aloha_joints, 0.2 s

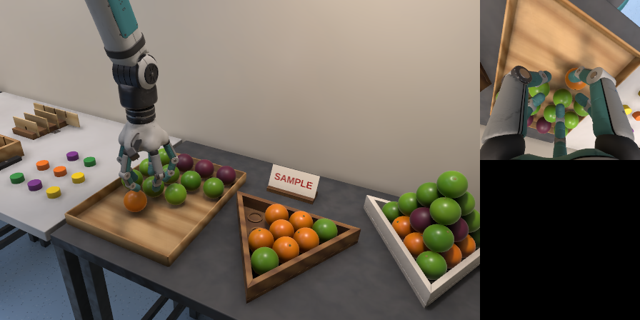R joints -25 48 111 -1 21 -62, 491 200 950, 1 0 -100, 4 100 0, 57, tips 0 -36 147, 34 -11 147, 21 30 147, -21 30 146, -35 -11 147. Torso joints 892. Base. Camera 194 -467 1404, 57 66 -49, 77 -64 4
[-0.435, 0.839, 1.931, -0.019, 0.363, -1.082, 0.36, 0.000, -0.036, 0.147, 0.034, -0.011, 0.147, 0.021, 0.030, 0.147, -0.021, 0.030, 0.146, -0.035, -0.011, 0.147, 0.892, 0.000, 0.000, 0.000]

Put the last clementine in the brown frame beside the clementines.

[-0.502, 0.857, 1.947, -0.004, 0.333, -1.034, 0.36, 0.000, -0.036, 0.147, 0.034, -0.011, 0.147, 0.022, 0.030, 0.147, -0.021, 0.029, 0.146, -0.035, -0.011, 0.147, 0.892, 0.000, 0.000, 0.000]
